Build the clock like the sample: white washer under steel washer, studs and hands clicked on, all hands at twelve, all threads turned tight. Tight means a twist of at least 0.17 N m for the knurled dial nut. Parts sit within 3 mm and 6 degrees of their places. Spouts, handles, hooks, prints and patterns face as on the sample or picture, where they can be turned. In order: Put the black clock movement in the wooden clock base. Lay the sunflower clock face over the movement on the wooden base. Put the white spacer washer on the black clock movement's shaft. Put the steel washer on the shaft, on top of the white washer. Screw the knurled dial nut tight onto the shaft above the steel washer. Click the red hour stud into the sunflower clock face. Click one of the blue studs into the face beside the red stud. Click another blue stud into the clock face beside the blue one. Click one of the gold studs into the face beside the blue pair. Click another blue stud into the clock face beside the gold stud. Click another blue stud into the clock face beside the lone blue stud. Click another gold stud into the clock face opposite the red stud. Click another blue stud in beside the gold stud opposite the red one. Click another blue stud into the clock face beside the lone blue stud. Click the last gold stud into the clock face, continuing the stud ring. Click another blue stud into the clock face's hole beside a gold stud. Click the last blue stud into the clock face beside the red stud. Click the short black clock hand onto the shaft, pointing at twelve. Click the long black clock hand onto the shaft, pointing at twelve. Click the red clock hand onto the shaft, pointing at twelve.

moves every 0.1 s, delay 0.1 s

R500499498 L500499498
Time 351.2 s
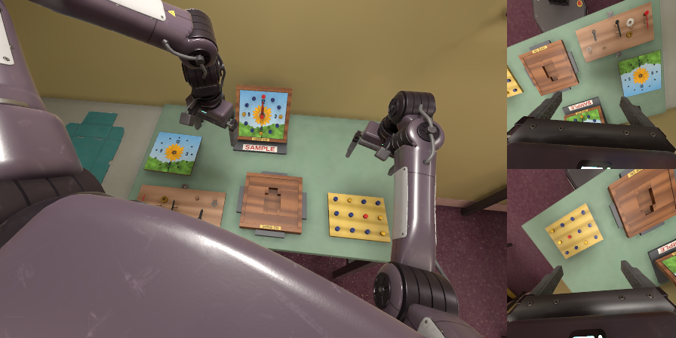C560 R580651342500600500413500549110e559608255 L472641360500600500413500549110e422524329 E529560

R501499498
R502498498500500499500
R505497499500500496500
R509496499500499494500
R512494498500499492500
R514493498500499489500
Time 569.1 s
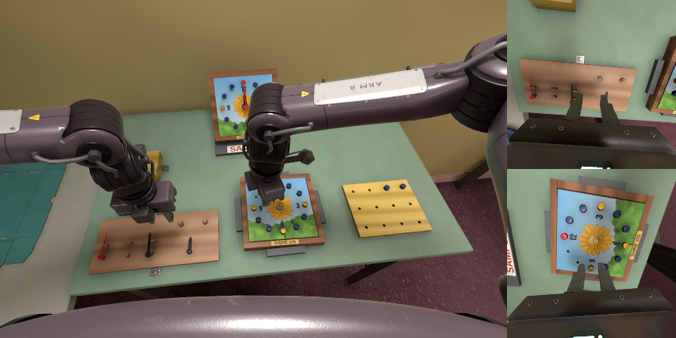C556 R508642324500600500530500405024e575545310 L445638308501600500599499510032e382542281 E500556

R550500509
R551501508
R550500508e534496481
R550500508e531495480
R550500509e528496479
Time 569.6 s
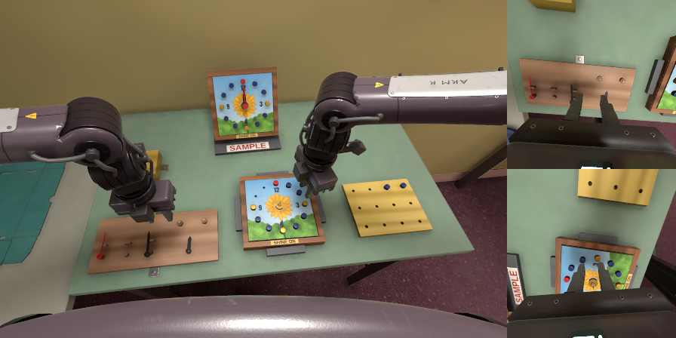C556 R535643329500600500530500405024e596543300 L444638308501600500599499510032e382542281 E500556

R550501509e525499479
R549500509e522500480
R549500508e520499480
R550500508
R550500508
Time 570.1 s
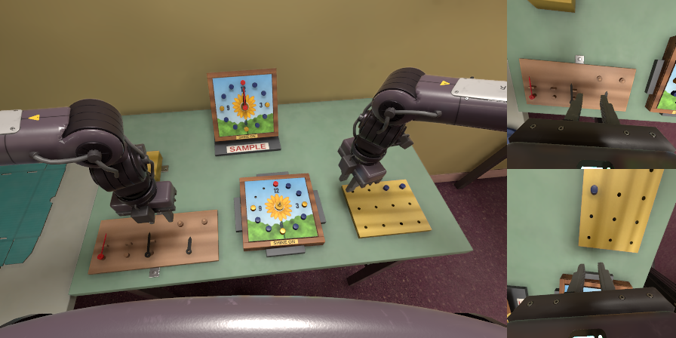C556 R566643335500600500530500405024e612542285 L444639308500600500599499510032e381542281 E500556

R549500508
R549501508
R547504508
R535514506
R522524504
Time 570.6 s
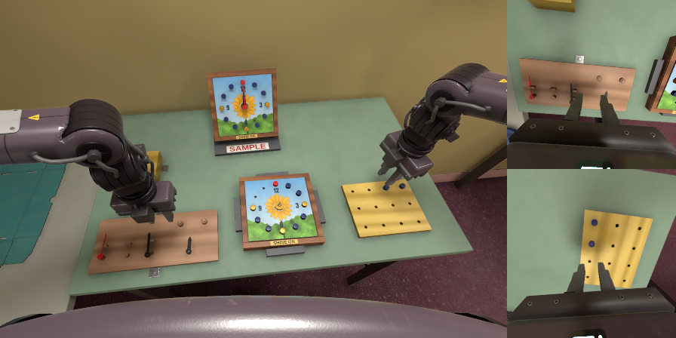C556 R592645340500600500530500405024e617544278 L444639308500600500599500510032e381542281 E500556

R511525501
R503521500
R499516499501500500500
R499511499
R499508499
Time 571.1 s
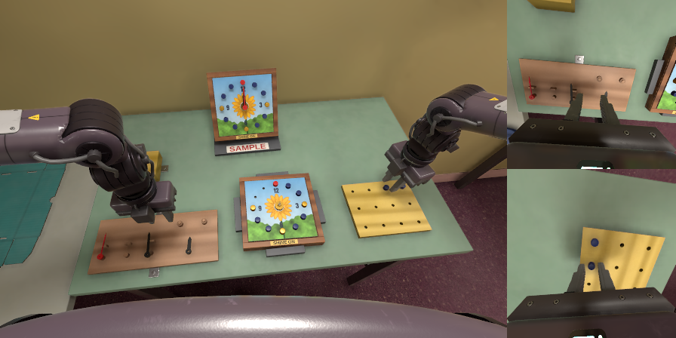C556 R597657341500600500530500405024e616549280 L444639308500600500599500510032e381542281 E500556

R499507499
R499504499
hold
hold
hold
hold
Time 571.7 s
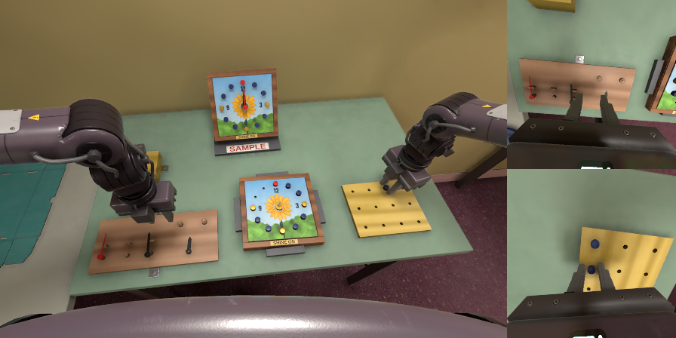C556 R596660341500600500530500405024e616550281 L444639308500600500599500510032e381542281 E500556

R499499499
R498498499
hold
R499499499
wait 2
R500499499500500500476
hold
R499499499
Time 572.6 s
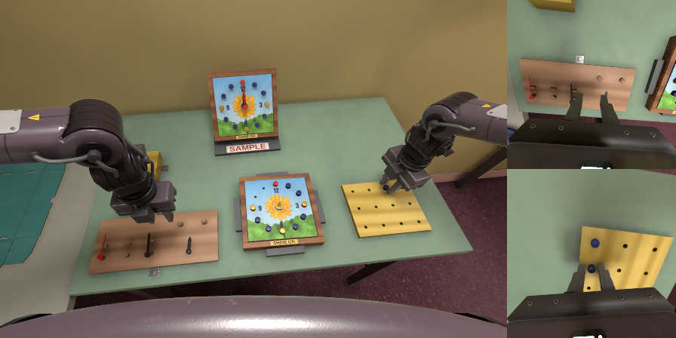C556 R596660341500600500530500405024e616550281 L444639308500600500599500510032e381542281 E500556

hold
hold
hold
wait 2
R500488499e499492500 Le503495504
R499476499
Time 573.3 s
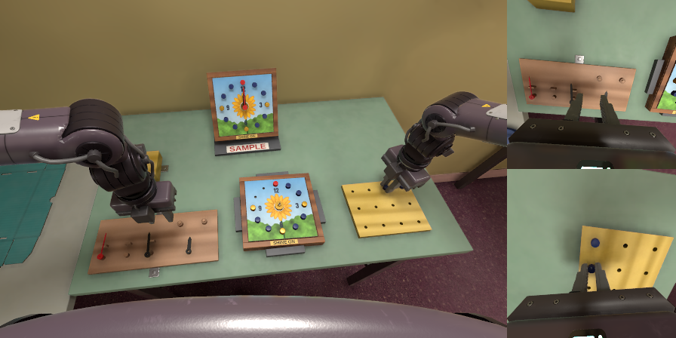C556 R596660341500600500530500405013e615550281 L444639308500600500599500510032e381542281 E500556

R494468499
R488466496
R472473496
R458485495
R451493495e487496518
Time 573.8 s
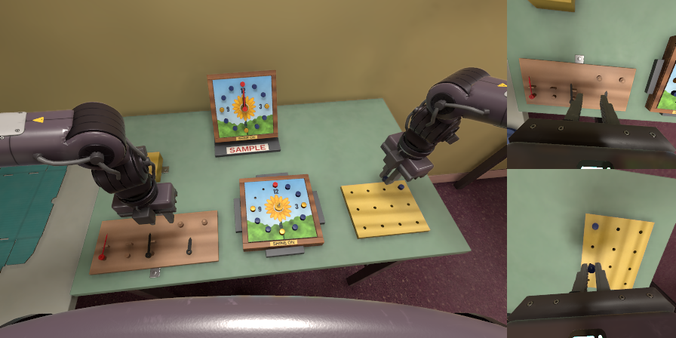C556 R584645340500600500530500405013e616545280 L444640308500600500599500510032e381542282 E500556

R449498494e484497521
R449499495e481499523
R450499494e478501524
R449498493
R449498493
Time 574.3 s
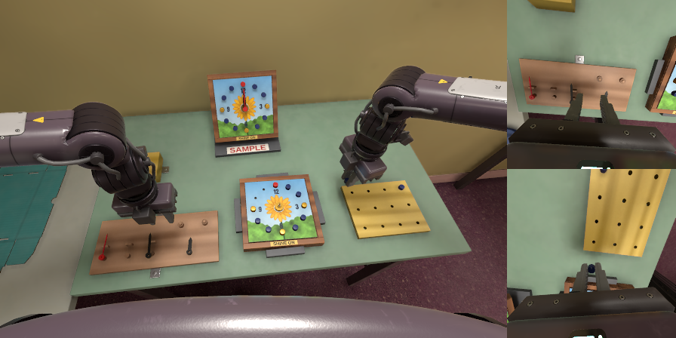C556 R559645337500600500530500405013e608544289 L444640308500600500599500510032e382542282 E500556

R450499494
R450499495
R450499494e465502523
R450499494e464501521
R451498494e462502519
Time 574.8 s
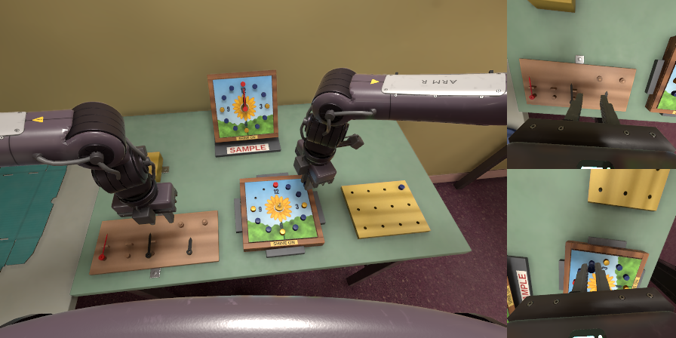C556 R531644334500600500530500405013e593545302 L444640308500600500599500510032e382542282 E500556

R451498494
R451500495
R454503495
R465510495
R477518496
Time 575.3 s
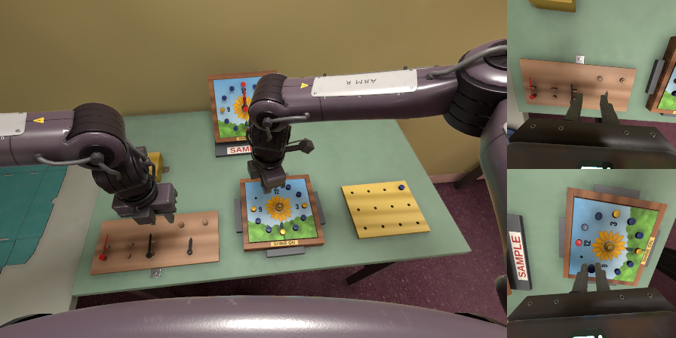C556 R505646332500600500530500405013e572548310 L445640308501600500599499510032e382542282 E500556

R490520498
R498516499
R501509499
hold
hold
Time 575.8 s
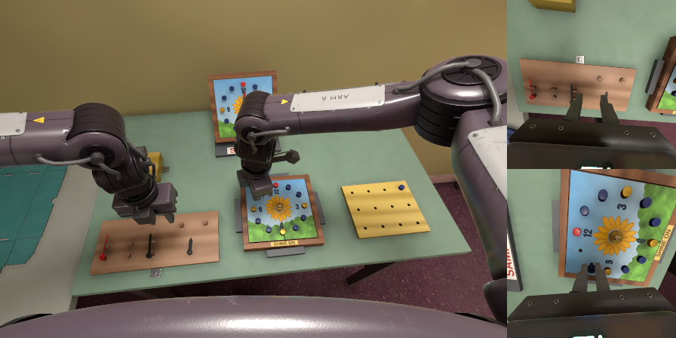C556 R500654331500600500530500405013e565554312 L445640308500600500599499510032e382542282 E500556

R501499499
hold
hold
R502500499
R503500499
hold
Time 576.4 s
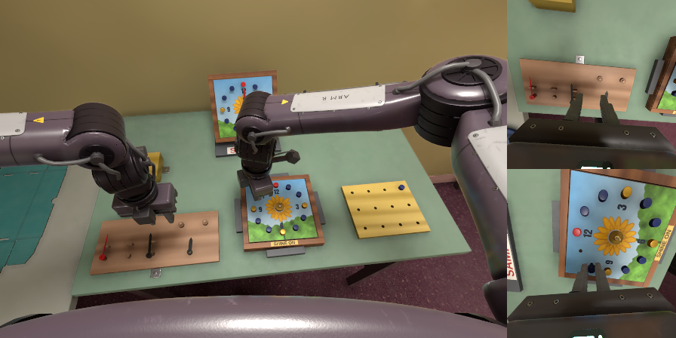C556 R501654331500600500530500405013e565554312 L445640308501600500599499510032e382542282 E500556

hold
hold
R501501499
R501503500
R501504500
R500504499
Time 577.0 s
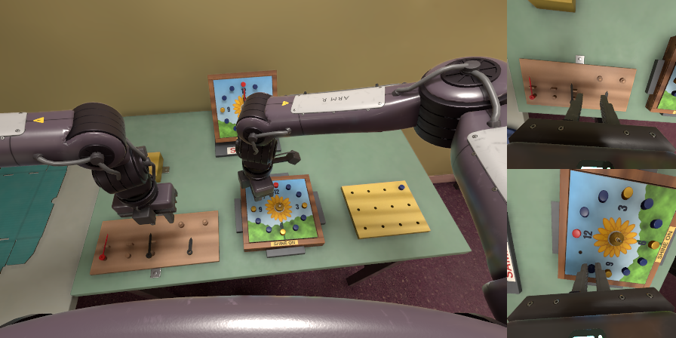C556 R501655332500600500530500405013e565555312 L445640308501600500599499510032e382542282 E500556

R500505499
R501504499
R501502499
hold
hold
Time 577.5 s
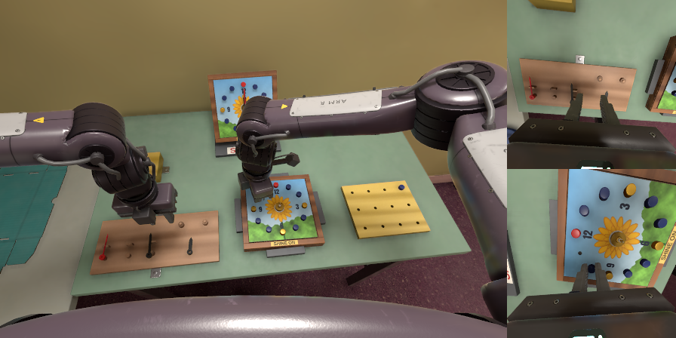C556 R501657332500600500530500405013e564556312 L445640308501600500599499510032e382542282 E500556

R501505499
R501509499
R501512499
R501513499
R501514499
R501513499e497503500
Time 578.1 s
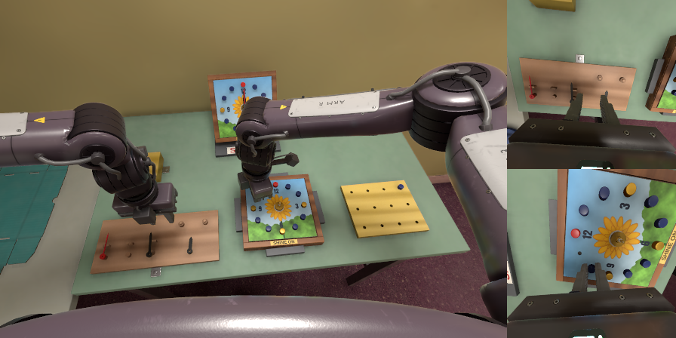C556 R500657333500600500530500405013e564557313 L444641309500600501599499510032e382543283 E500556

R502507499
R502501499
R501500499
hold
hold
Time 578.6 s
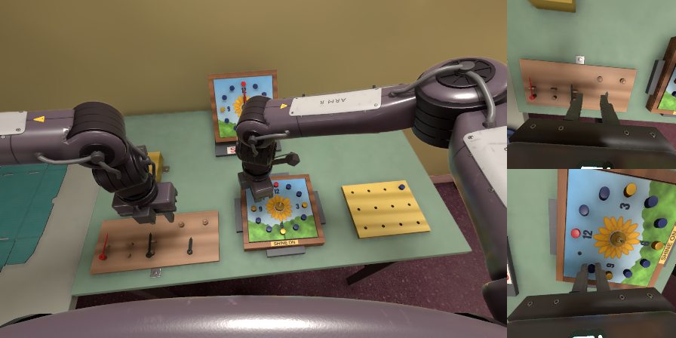C556 R501657332500600499530499405013e564555312 L445640309501600500599499510032e382542282 E500556

hold
R501500499500500500511
hold
hold
hold
hold
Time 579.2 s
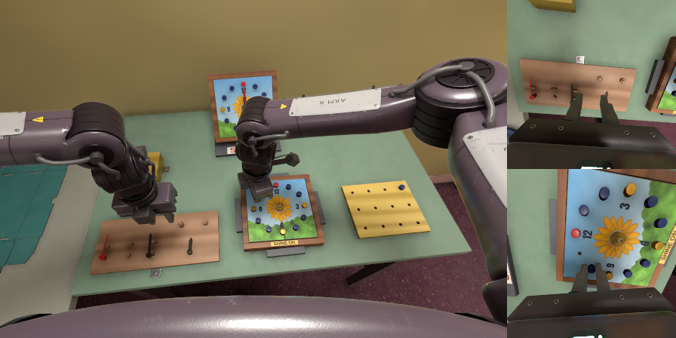C556 R501657332500600500530500405021e564555312 L445640308501600500599499510032e382542282 E500556

R501499499
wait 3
R501488499
R504476500
R515470500
R527472501
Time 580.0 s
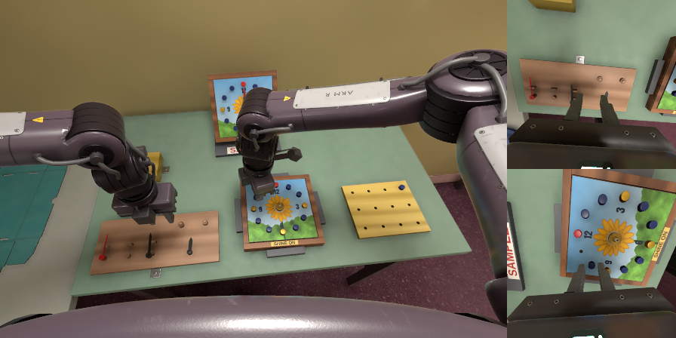C556 R502650332500600500530500405024e566552311 L445640308501600500599499510032e382542281 E500556

R541483503
R551495504
R555500504e539493485
R555500504
R553500504
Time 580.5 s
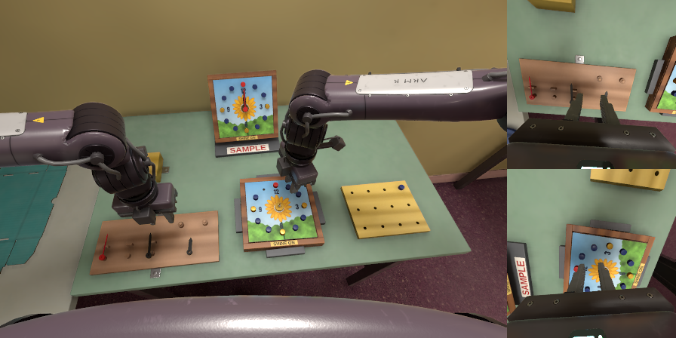C556 R527645334500600500530500405024e585547305 L444641308501600500599499510032e382543282 E500556

R554501504
R554500504
R554500504
R554500505e524497478
R554500505e522496478
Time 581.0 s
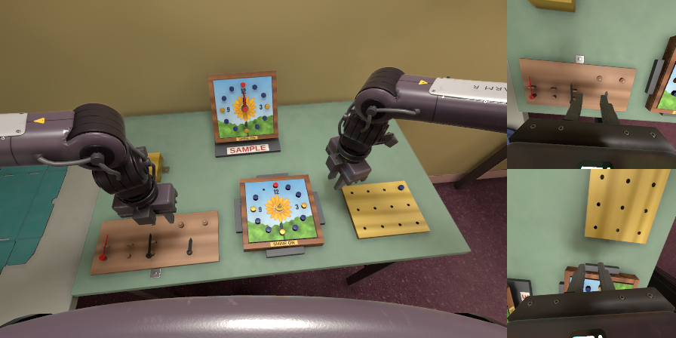C556 R556645337500600500530500405024e605546293 L444641308501600500599499510032e382542282 E500556

R553500505e518499480
R553500504e516500481
R554500504e513501483
R553500504e510500486
R553501504
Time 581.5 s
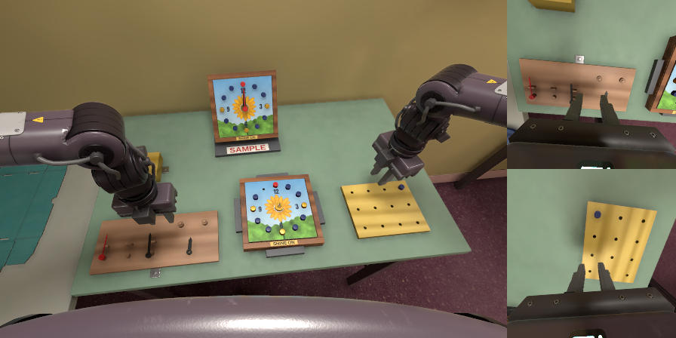C556 R586645340500600500530500405024e616544280 L444640308500600500599500510032e382542282 E500556

R551502505
R541513503
R528523502
R514526500
R503522500
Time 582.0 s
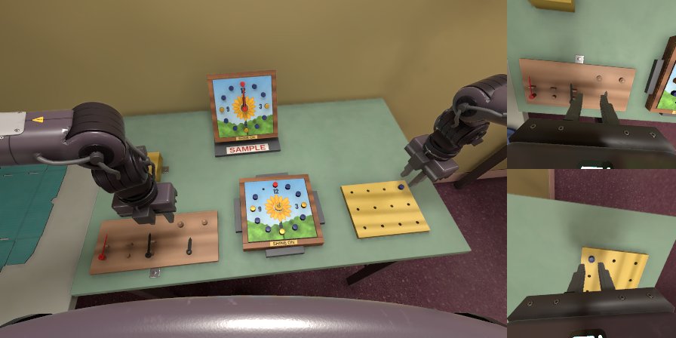C556 R609654342500600499530500405024e617548277 L444640308500600500599500510032e381542282 E500556

R499516499
R499512499
R499509499
R499507499
hold
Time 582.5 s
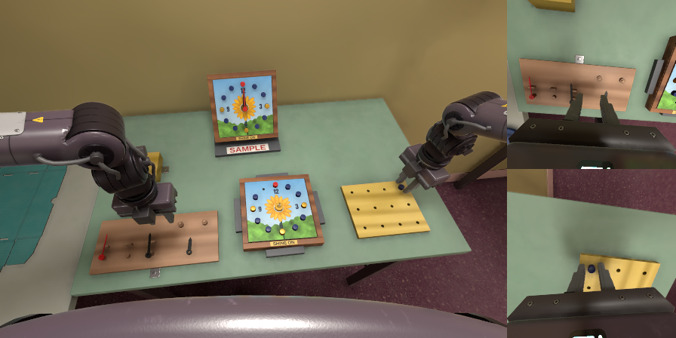C556 R609661342500600500530500405024e616551280 L444640308500600500599500510032e381542282 E500556

hold
hold
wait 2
R498499499
hold
hold
